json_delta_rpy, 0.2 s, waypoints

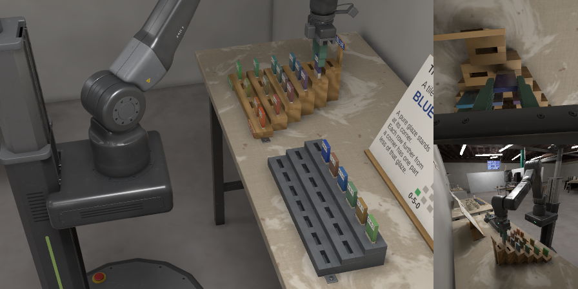R 665 244 971, 0 0 -100, 1 -100 0, 35. Base. Camera 88 -1206 1802, 14 79 -59, 98 -20 -3

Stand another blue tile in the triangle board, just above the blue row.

{"arm": {"position": {"x": 0.0, "y": 0.0, "z": -14.0}, "rotation": {"roll": -0.1, "pitch": -0.2, "yaw": -0.2}, "grip": 0.41}, "base": {"forward": 0.1, "left": 0.3, "turn_left": 0.0}}
